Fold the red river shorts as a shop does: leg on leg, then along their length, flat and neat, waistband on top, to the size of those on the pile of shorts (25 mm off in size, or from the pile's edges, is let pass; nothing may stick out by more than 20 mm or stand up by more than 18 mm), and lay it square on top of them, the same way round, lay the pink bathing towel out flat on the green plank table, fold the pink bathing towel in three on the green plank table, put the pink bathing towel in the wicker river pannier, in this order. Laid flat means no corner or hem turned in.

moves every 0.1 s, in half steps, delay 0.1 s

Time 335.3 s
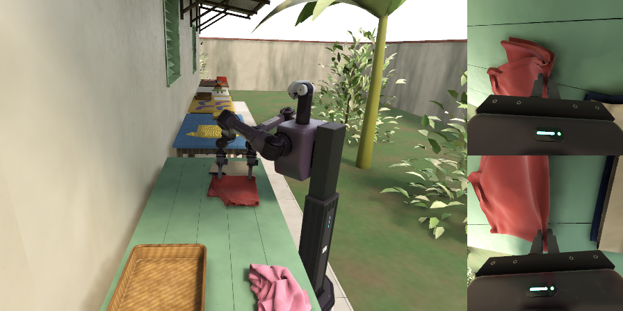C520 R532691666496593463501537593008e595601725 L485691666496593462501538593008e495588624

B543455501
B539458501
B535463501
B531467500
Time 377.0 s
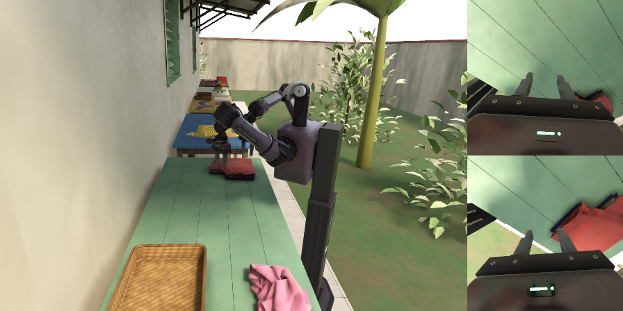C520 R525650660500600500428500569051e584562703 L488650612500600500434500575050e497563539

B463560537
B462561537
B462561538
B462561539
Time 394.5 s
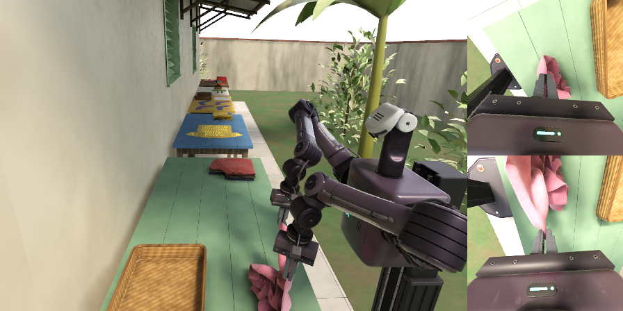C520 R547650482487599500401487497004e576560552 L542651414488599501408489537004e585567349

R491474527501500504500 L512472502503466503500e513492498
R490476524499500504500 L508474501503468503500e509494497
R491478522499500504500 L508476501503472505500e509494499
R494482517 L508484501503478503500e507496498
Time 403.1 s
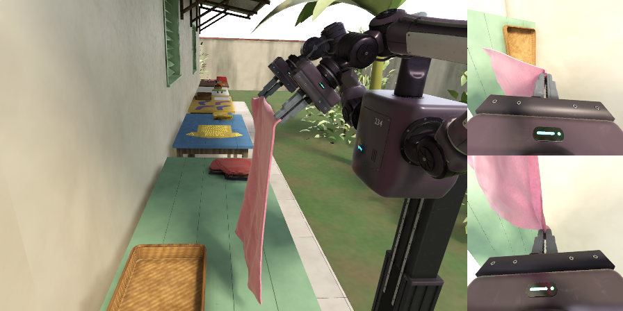C520 R523537492429571498429429498004e599495561 L525537413429571499429429498004e605497348

L504500499
hold
hold
hold
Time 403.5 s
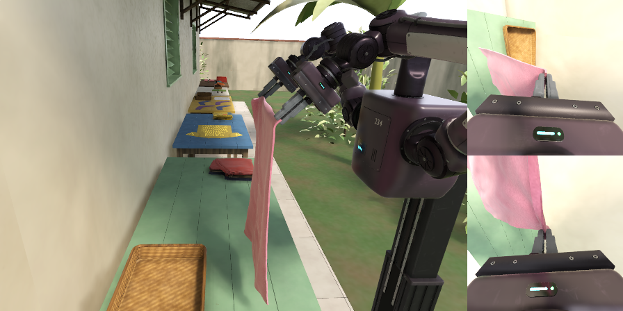C520 R523537492429571498429429498004e599495561 L525537413429571499429429498004e605497348

hold
L504498499
hold
hold
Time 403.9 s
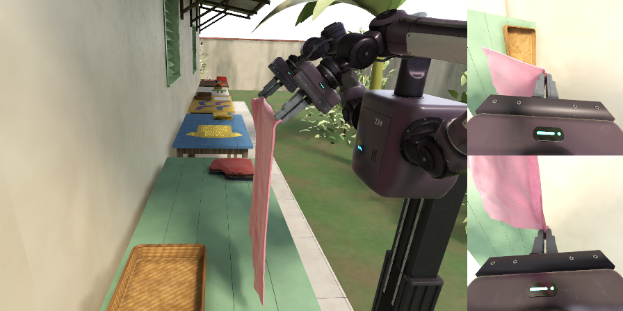C520 R523537492429571498429429498004e599495561 L525537413429571499429429498004e605497348

hold
hold
hold
hold
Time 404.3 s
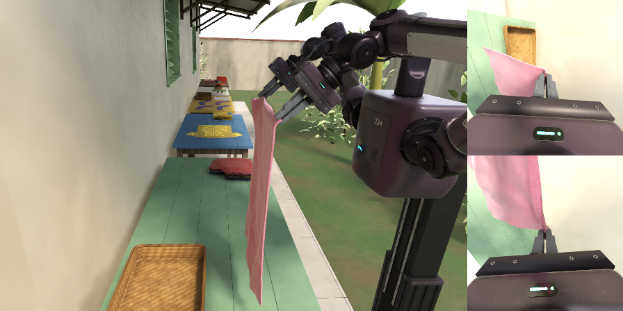C520 R523537492429571498429429498004e599495561 L525537413429571499429429498004e605497348

hold
hold
hold
hold
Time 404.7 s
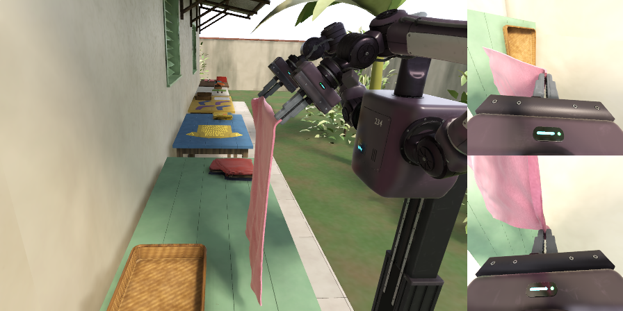C520 R523537492429571498429429498004e599495561 L525537413429571499429429498004e605497348

hold
hold
hold
hold
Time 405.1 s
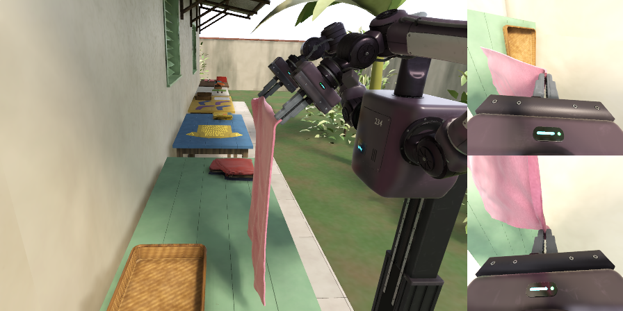C520 R523537492429571498429429498004e599495561 L525537413429571499429429498004e605497348

hold
hold
hold
hold
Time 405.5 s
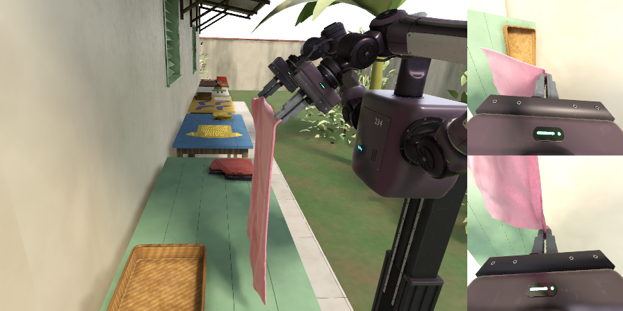C520 R523537492429571498429429498004e599495561 L525537413429571499429429498004e605497348

hold
hold
hold
hold
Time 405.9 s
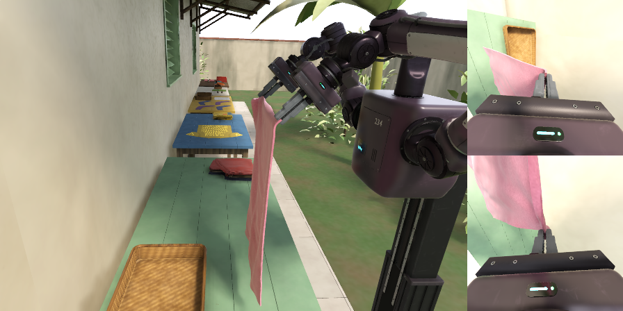C520 R523537492429571498429429498004e599495561 L525537413429571499429429498004e605497348

hold
hold
hold
hold
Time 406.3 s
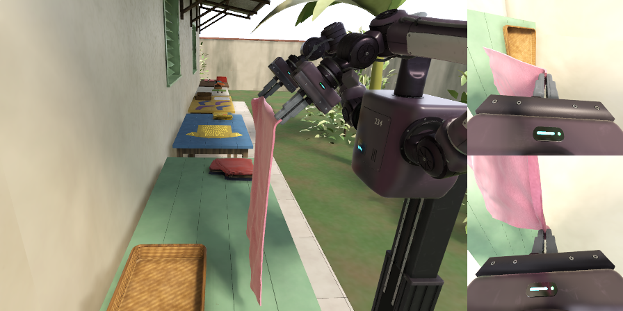C520 R523537492429571498429429498004e599495561 L525537413429571499429429498004e605497348

hold
hold
hold
hold
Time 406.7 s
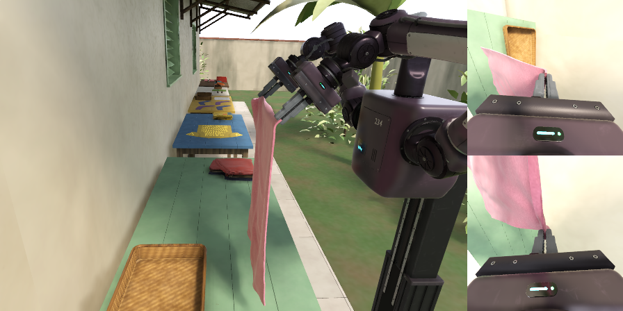C520 R523537492429571498429429498004e599495561 L525537413429571499429429498004e605497348

hold
hold
B501496500
B502490500
B503483500
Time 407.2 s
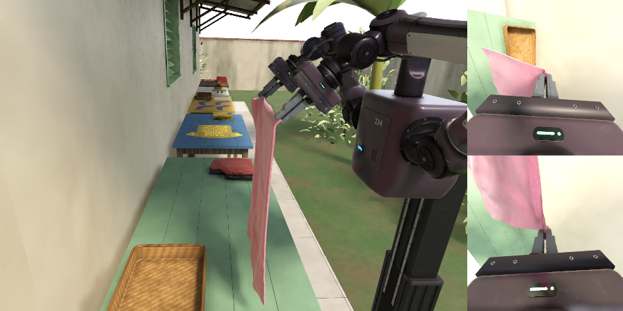C520 R523537492429571498429429498004e599495562 L525537413429571499430429498004e605497349

B503476500
B504470500
B506464500
B507459499
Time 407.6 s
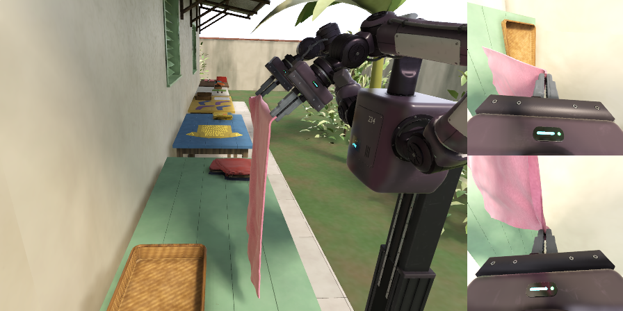C520 R521537502429571498429429498004e598495572 L523537423429571499429429498004e603497359

B507454499
B507450500
B508447500
B509444500
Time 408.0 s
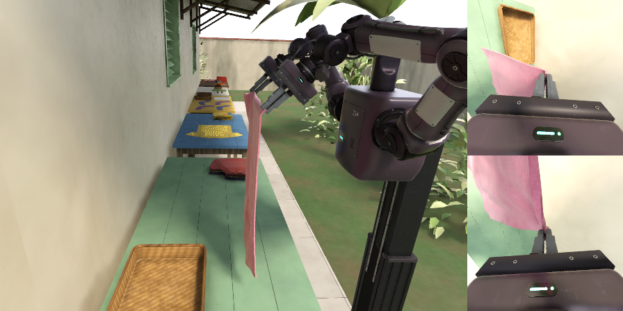C520 R517537523429571498429429498004e594495592 L520537443429571499429429498004e600497379

B509441500
B509439499
B510439499
B510439500
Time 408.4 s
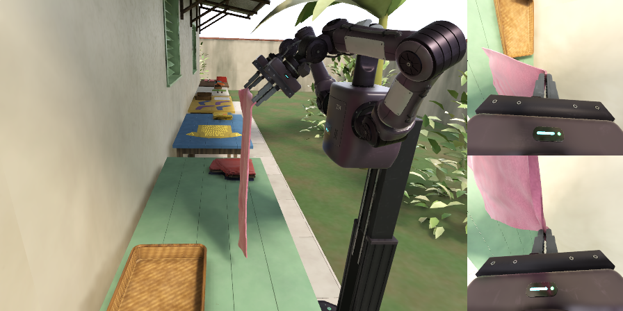C520 R513537549429571498429429498004e590495618 L515537469429571499429429498004e595497405

B509439500
B509441500
B509443499
B508446499
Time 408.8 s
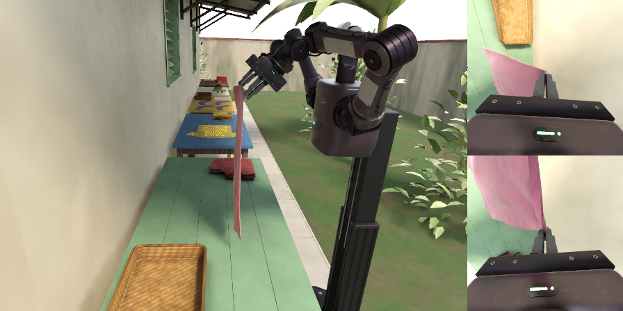C520 R508537577429571498429429498004e585495645 L510537497429571499429429498004e590497432

B508449500
B508453500
B507458500
B505464500
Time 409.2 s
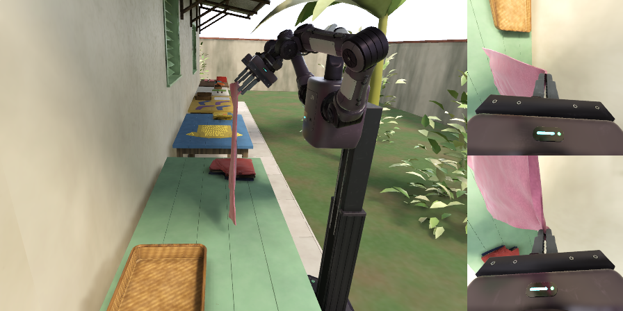C520 R504537600429571498429429499004e581495669 L506537521429571499429429498004e586497455

B504470500
B504475500
B503481500
R504498495 B502488500
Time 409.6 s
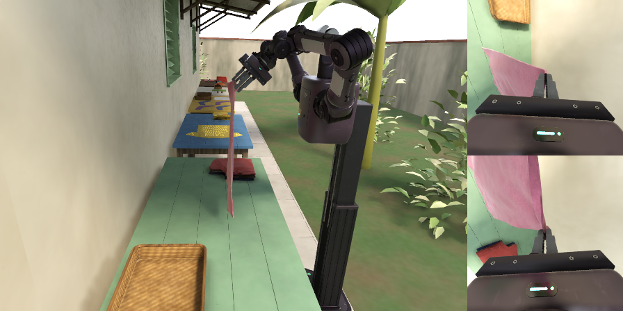C520 R501537614429571498429429499004e578495682 L504537535429571499429429498004e583498469

hold
hold
hold
hold
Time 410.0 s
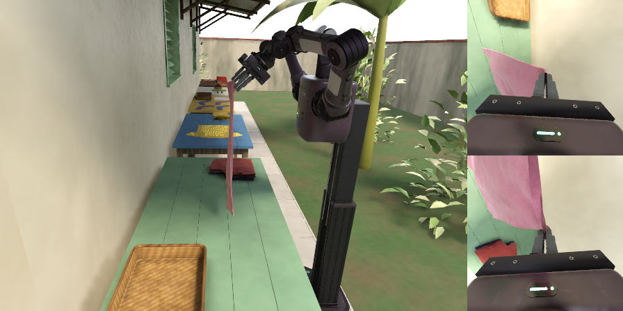C520 R501537618429571498429429499004e578495685 L503537538429571499429429498004e583498472

hold
hold
hold
R501500503 L501498503
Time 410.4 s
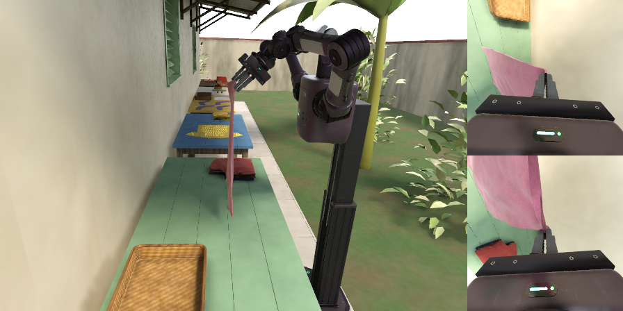C520 R501537616429571498429429498004e578495685 L503537537429571499429429498004e583497472

R496498499 L496498499499500502500
R488498498501500503500 L486500498
R473498500501500504500 L473500498501500504500
R462498500500500506500 L465498499
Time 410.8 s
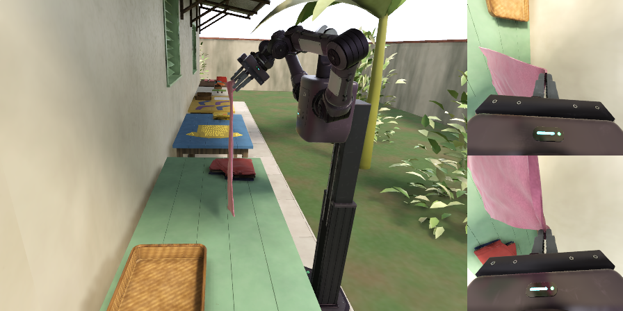C520 R499537617429570498430429498004e577495685 L501537537429570499430429499004e582497473

R455500502500500506500 L457498503499500504500
R453500503500500506500 L453498503498498506500
R453498503499500508500e484500493 L453500502499498508500
R455498502499500508500 L454500500499500508500
